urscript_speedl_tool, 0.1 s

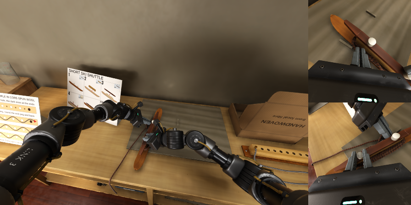R -40 641 398, -62 64 45, 59 0 81, 19. L -35 677 529, 70 69 17, 24 0 -97, 4. Base. Camera 1520, 0 69 72, 100 0 0

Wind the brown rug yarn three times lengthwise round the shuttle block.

speedl(in_tool([0.000, 0.000, 0.000, 0.00, 0.00, 0.00]), a=5) # right
rq_move(255) # right
speedl(in_tool([-0.003, -0.003, 0.001, 0.00, 0.00, 0.00]), a=5) # left
rq_move(208) # left
set_base([0.000, 0.000, 0.00])
